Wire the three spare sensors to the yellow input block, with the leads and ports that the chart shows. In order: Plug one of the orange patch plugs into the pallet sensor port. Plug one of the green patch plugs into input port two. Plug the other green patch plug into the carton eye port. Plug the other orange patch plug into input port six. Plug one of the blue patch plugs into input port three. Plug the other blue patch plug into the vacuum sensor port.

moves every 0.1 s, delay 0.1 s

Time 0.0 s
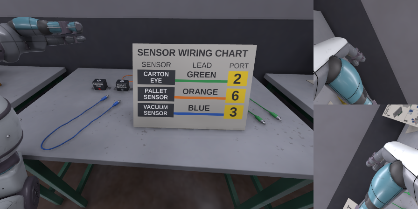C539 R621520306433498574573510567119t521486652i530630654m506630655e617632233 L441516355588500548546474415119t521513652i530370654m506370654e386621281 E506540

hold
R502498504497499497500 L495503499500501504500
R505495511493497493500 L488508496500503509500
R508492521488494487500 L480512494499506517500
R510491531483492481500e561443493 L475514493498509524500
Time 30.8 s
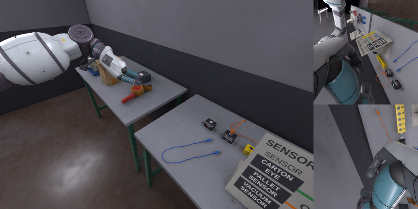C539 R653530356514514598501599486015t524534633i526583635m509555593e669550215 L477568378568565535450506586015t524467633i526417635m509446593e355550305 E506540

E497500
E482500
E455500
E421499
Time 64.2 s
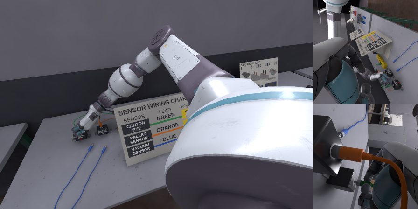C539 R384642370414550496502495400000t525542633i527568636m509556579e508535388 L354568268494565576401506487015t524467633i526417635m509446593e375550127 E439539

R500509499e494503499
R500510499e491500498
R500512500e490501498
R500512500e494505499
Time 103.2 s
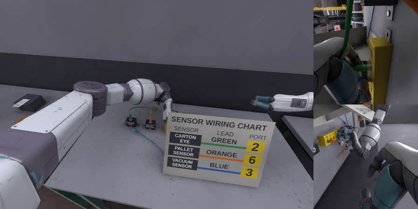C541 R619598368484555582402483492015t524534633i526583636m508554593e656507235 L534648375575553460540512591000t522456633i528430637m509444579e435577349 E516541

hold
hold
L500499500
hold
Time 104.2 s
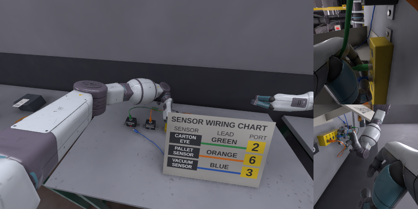C541 R619598368484555582402483492015t524534633i526583636m508554593e656507235 L534647375575552460540512591000t523456633i527430636m509445580e435576349 E516541

Lt502507501i499490499m500500508
Lt501508501i499490501m500500507
Lt500504500i499496501
Lt500501500
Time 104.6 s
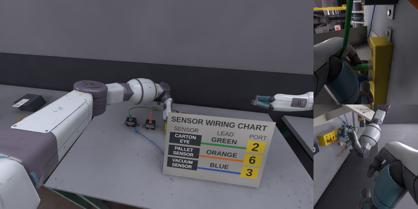C541 R619598368484555582402483492015t524534633i526583636m508554593e656507235 L534647375575552460540512591009t524462634i526421635m509445590e435576349 E516541

L499500500t500501500i500499500
L496494501501500501500t500503500i500498500
L492485503502500502500
L486476505503501503500
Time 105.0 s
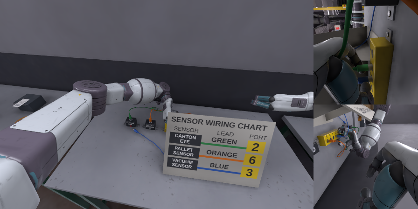C541 R619598368484555582402483492015t524534633i526583636m508554593e656507235 L533647375575553460540512591012t524465633i526419635m509446593e434575349 E516541

L481469503504502505500
L475462498508503509500
L470458491512504513500
L465468482516505518500e462447499
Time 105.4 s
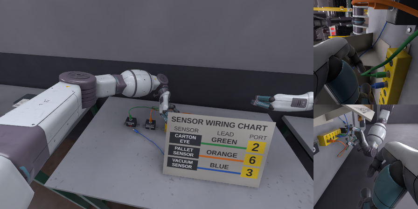C541 R619598368484555582402483492015t524534633i526583636m508554593e656507235 L526635376570561463541509591014t524467633i526417635m509446593e424565351 E516541

L462485475518506522500e469450497
L459505474518507524500e478460497
L456519477518507526500
L452525479516508527500
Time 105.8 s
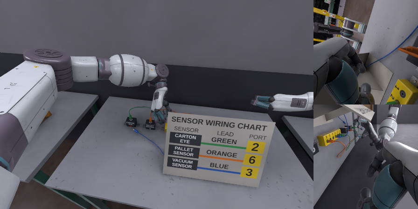C541 R619598368484555582402483492015t524534633i526583636m508554593e656507236 L510629369547585477546498589014t524467633i526417635m509446593e411546350 E516541

L450522481515509526500
L452523485513509524500
L458525490510508521500
L472526497506505514500e510500503
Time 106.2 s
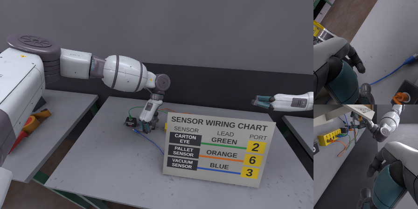C541 R619598368484555582402483492015t524534633i526583636m508554593e656507235 L488639361513599494557497582015t524467633i526417635m509446593e407538349 E516541

L486524501503502507500
L495516502501501503500
L498507501
hold
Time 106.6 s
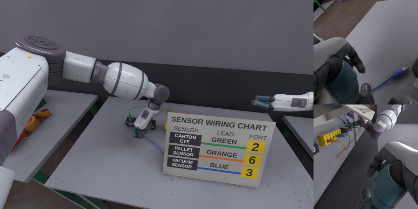C541 R619598368484555582402483492015t524534633i526583636m508554593e656507235 L480648361500600500561500579015t524467633i526417635m509446593e410539349 E516541

hold
hold
hold
L489500505500497500500
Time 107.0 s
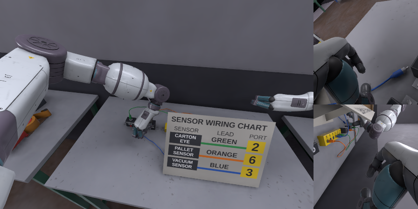C541 R619598368484555582402483492015t524534633i526583636m508554593e656507235 L480648361500600500561500579015t524467633i526417635m509446593e410539350 E516541

L477501511500494500500
L470505518500490500500
L473512522500489500500
L481520522500491500500
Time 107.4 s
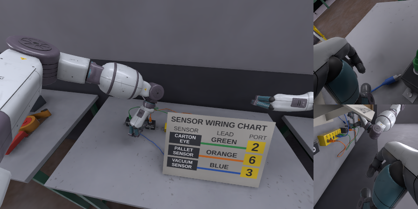C541 R619598368484555582402483492015t524534633i526583636m508554593e656507235 L472648365500600500554500584015t524467633i526417635m509446593e404540348 E516541

L491525519t500498500i500502500e505512502
L498524511t500495500i500505500
L500518505
L500510501i501505500
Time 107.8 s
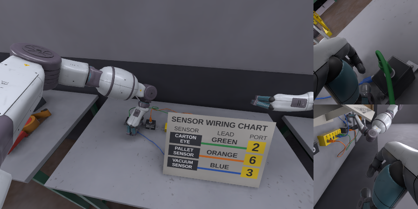C541 R619598368484556582402483492015t524534633i526583636m508554593e656507235 L467657372500600499548501588012t524465633i526419635m509446593e404545348 E516541

hold
Lt500499500
Lt500499500i500501500
L498500498500505500500t500498500
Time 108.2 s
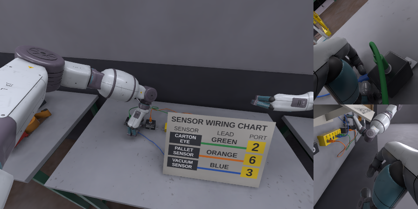C541 R619598368484555582402483492015t524534633i526583636m508554593e656507235 L467660373500600500548500588006t524461633i527424635m509446593e405546348 E516541

L495500496500511500500t500501500i500502500m500500499
L492500494500519500500t500498499i500503499m500500497
L490500493501524500500t501496498i501505498m500501496
L490500493501527500500t500498500i500498500m499500501e500489500
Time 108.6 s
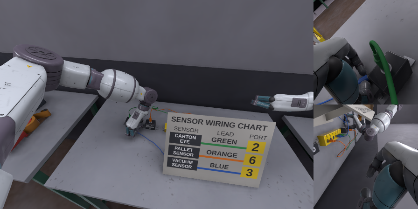C541 R619598368484555582402483492015t524534633i526583636m508554593e656507235 L465660371500600500564500577004t524460633i527427635m509446591e404544348 E516541

L489500493500528500500e500488500
L490500494500529500500i499496501e496493498
L491500494500529500500i500499501e489504496
L492500495501529500500e487503495
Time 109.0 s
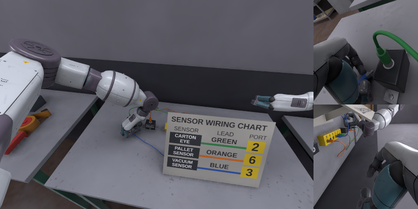C541 R619598368484555582402483492015t524534633i526583636m508554593e656507235 L460660369501600500589500546003t524459633i527424635m508446593e402542347 E516541

L492501495501529500500
L493500496503529501500e491496496
L495501496506528501500i499500500e485504494
L496502497511526500500e479510491
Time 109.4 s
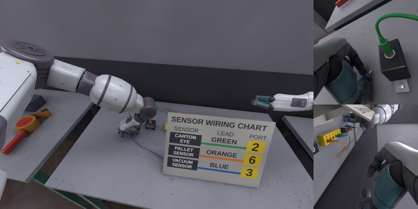C541 R619598368484555582402483492015t524534633i526583636m508554593e656507235 L458660367500600502600500506003t524459633i527425635m508446593e397542345 E516541

L497502499516523498500t500502500i499498500e475515488
L498502499521516496500i499497500
L499503498525509495500t500502500
L500503498526504494500t500502500
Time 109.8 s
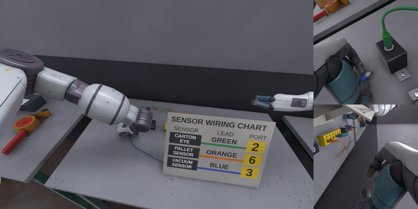C541 R619598368484555582402483492015t524534633i526583636m508554593e656507235 L457660368504598520598500479005t524460633i526423635m508446593e390546342 E516541

L500504499525501493500
L500504499521499494500i500501500
L500503500516499496500t499501501
L500503500509499497500
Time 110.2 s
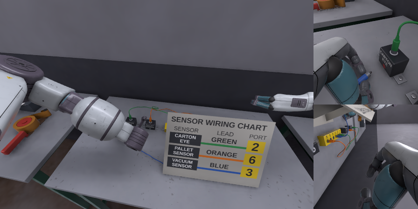C541 R619598368484555582402483492015t524534633i526583636m508554593e656507235 L457660368513585550597500475006t525461632i526422635m508446593e387551340 E516541

Lt499501502i500500501
hold
hold
L499503498
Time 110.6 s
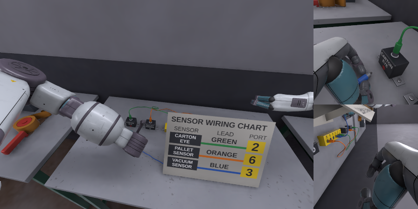C541 R619598368484555582402483492015t524534633i526583636m508554593e656507235 L458660369515581557597500475006t525461633i526423635m508446593e388553340 E516541

L500503496
L500504496
L500505498t499499501i500502500
Lt499496500i501505500
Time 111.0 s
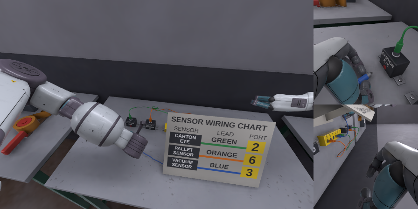C541 R619598368484555582402483492015t524534633i526583636m508554593e656507235 L458660367515581557597500475006t525461633i527423636m508446593e388554340 E516541

L499506500i500505500
Lt498501500i500505500
L499505501t498500499i499500499m500500499
Lt499498498i500502498m501500497
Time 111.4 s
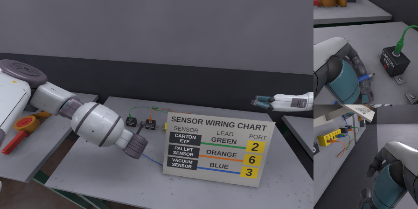C541 R619598368484555582402483492015t524534633i526583636m508554593e656507236 L458660367515581557597500475002t526459633i527427635m508446593e388554340 E516541

Lt499495498i500503498m501501496
Lm500500496
Lm500500496
L499500500m500500496
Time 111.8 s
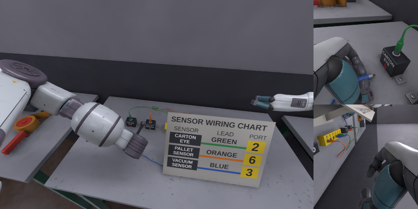C541 R619598368484555582402483492015t524534633i526583636m508554593e656507235 L458660367515581557597500475000t526458632i527427634m509446589e388554340 E516541

L499495500
L499491500t500496499i501504499m500500496
L500488499t500498500i500502500m500500496
L500485497t500499500i500501500m500500496
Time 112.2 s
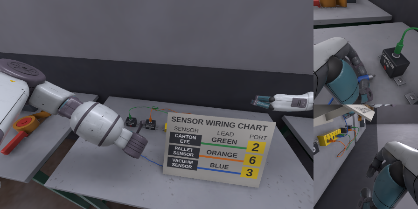C541 R619598368484555582402483492015t524534633i526583636m508554593e656507235 L458658367515581557597500475000t525457632i527428634m509446585e387553340 E516541

L501482496500500501500m500499498
L501482497t500498500i500502500m500499500
L501484498m500499502e499489500
L500490499
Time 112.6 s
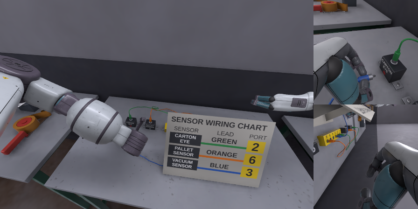C541 R619598368484555582402483492015t524534633i526583636m508554593e656507235 L458652366514581557597500475001t524457633i527427635m509445581e385550339 E516541

L500496499
hold
L500500500
L501498500t501497499i501503498
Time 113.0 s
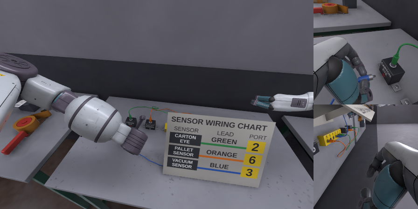C541 R619598368484555582402483492015t524534633i526583636m508554593e656507235 L458649365514581557597500475001t524457633i527427636m509445583e385548339 E516541

L504487501497498498500t501496499i501504498m500500499
L510475503492496496500m500500498
L524464506484492493500m500500497
L539460508478489491500
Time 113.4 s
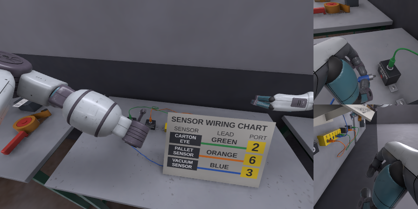C541 R619598368484555582402483492015t524534633i526583636m508554593e656507235 L461642366515584552598495479000t525457633i527428635m509445582e384545338 E516541

L553460510473487489500t501495498i500505498m500500498e522477512
L559464511471486488500i501506498e530482515
L564469511471485488500t502494497i501506497e538490518
L566473510471484488500t502493497i501507497m500499499e544498519
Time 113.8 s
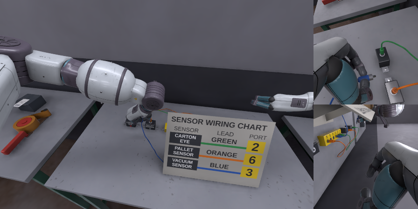C541 R619598368484555582402483492015t524534633i526583636m508554593e656507235 L482627368522595522597476504000t525456633i527428635m509445580e391536342 E516541

L568479508470484488500t502492496i501507496
L569483507471484488500
L569489506472483489500i501508496
L569494504473482489500
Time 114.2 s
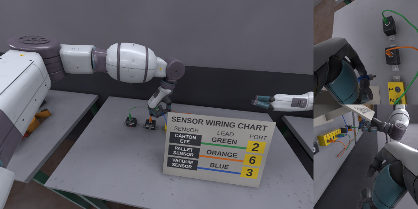C541 R619598368484555582402483492015t524534633i526583636m508554593e656507235 L510619369535593491588470537000t525456633i527429635m509444579e410538350 E516541

L570500503475482489500e551527509
L570504502477482490500
L570506501480483490500
L569510499481483491500
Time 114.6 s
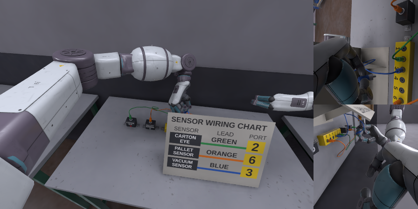C541 R619598368484555582402483492015t524534633i526583636m508554593e656507235 L539618370552581472571478567000t525456633i527429635m509444579e431548354 E516541

L569511497483483491500
L568512495485483491500
L567515493486483491500
L564520492487484491500e537532491
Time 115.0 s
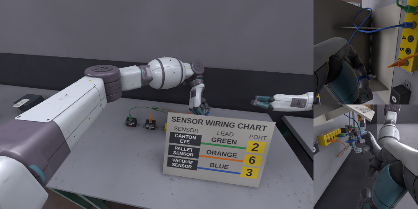C541 R619599368484555582402483492015t524534633i526583636m508554593e656507235 L567622368567567468552488585000t525456633i527429635m509444579e451562353 E516541

L554528492490487493500e532531489
L541534493494490495500e526529488
L524533496497494496500e518524489
L511527498499497498500
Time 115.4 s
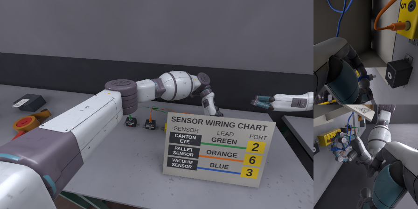C541 R619598368484555582402483492015t524534633i526583636m508554593e656507235 L588632365577557471537496593000t525456633i527429635m509444579e466574348 E516541

L502517499
L500508499t502495499i501505498
L500502500t501497499i501503498
hold
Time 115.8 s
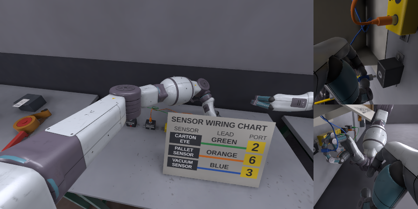C541 R619598368484555582402483492015t524534633i526583636m508554593e656507235 L589638365578556472536496593000t525456633i527428635m509444579e469578346 E516541

Lm500501500
Lm500501501
hold
hold
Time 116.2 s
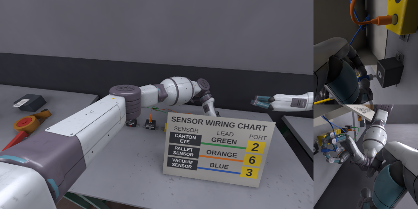C541 R619598368484555582402483492015t524534633i526583636m508554593e656507235 L589638365578556472536496593000t525456633i527428635m509445580e469578346 E516541

hold
hold
hold
hold
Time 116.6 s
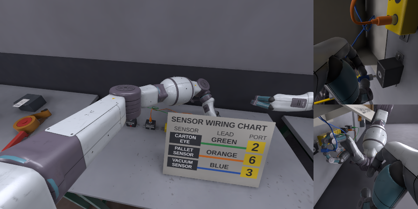C541 R619598368484555582402483492015t524534633i526583636m508554593e656507235 L589638365578556472536496593000t525456633i527428635m509445580e469578346 E516541

hold
L500502500497500499500t501495498i500505498
L499504499495500498500m500500499
L500506499496500499500
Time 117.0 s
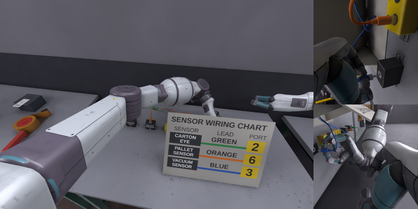C541 R619598368484555582402483492015t524534633i526583636m508554593e656507235 L589639365578555471536498593000t525456633i527428635m509445580e469579346 E516541

L500505500
L501504500
L500505499
L500504499
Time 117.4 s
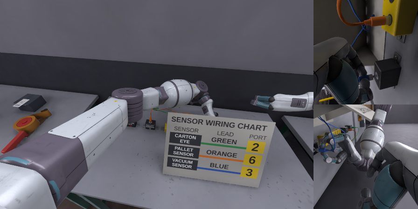C541 R619598368484555582402483492015t524534633i526583636m508554593e656507235 L589641364579554470536500593000t525456633i527428635m509445579e471581345 E516541

L500504500
hold
Lt502495498
Lt502494498i501507497
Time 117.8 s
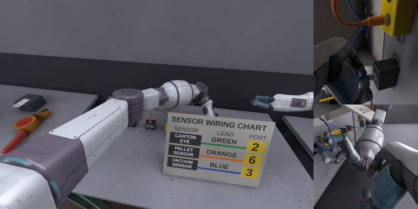C541 R619598368484555582402483492015t524534633i526583636m508554593e656507235 L589642364579554470536500593000t525456633i527428635m509445579e471582345 E516541

Lt502493497i501508496
Lt502490496i502510495
Lt503484492i503516491m500500501
Lt503481491i504519489
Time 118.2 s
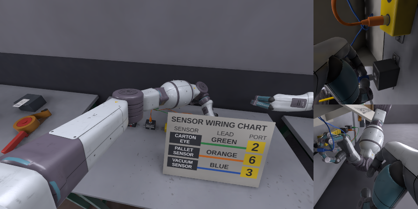C541 R619598368484555582402483492015t524534633i526583636m508554593e656507235 L589642364579554470536500593000t525456633i527428635m509445579e471582345 E516541

L500503501t503481490m500499500
L500505501i504519488
L500507500
L500509501t504481490
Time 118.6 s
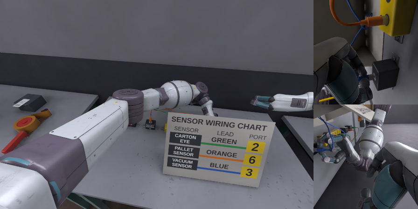C541 R619598368484555582402483492015t524534633i526583636m508554593e656507236 L589642364579554470536500593000t525455633i527428636m509444579e472582345 E516541

L500510501
L500512501
L500513501
L500511501t503481489
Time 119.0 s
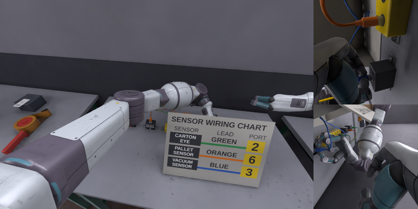C541 R619599368484555582402483492015t524534633i526583636m508554593e657507236 L590644364579554470536500593000t524455633i527428636m509444579e472583344 E516541

hold
hold
L500508501
hold
hold
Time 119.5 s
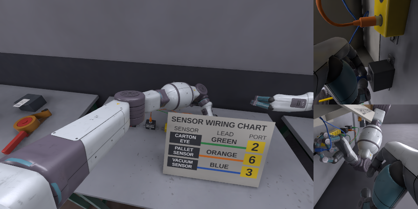C541 R619598368484555582402483492015t524534633i526583636m508554593e657507236 L590645365579554470536500593000t521454632i527428636m509444579e473583344 E516541

L500505501
L500502501
L500500501
L500498501
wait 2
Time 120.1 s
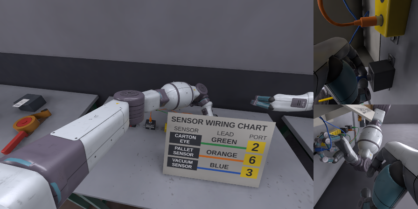C541 R619598368484555582402483492015t524534633i526583636m508554593e656507235 L589644364578554470536500593000t522454632i528428636m509444579e472583344 E516541

hold
hold
L499500501
L499501501t503486493i502515491
Lt501495498i501506498
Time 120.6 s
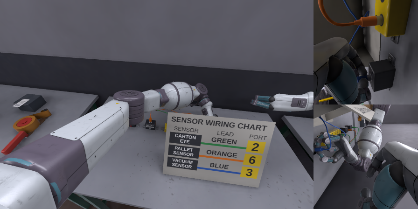C541 R619598368484555582402483492015t524534633i526583636m508554593e656507235 L589644364579554470536500593000t522454632i528428636m509444579e472583344 E516541

Lt500501500i501500500
Li501499500
Lt500501500
Lt501501500i500499500
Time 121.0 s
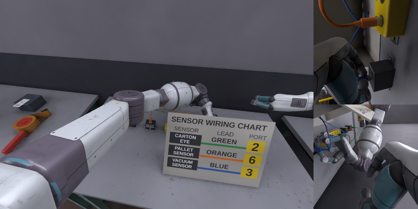C541 R619598368484555582402483492015t524534633i526583636m508554593e656507235 L589645364579554470536500593000t522456633i528426636m509444579e472583344 E516541

Lt501503500i500497500
Lt501508501i499493499m500501504
Lt501506501i498493499m500502508
Li499497499m500502509
L500499500t501501500m500501509
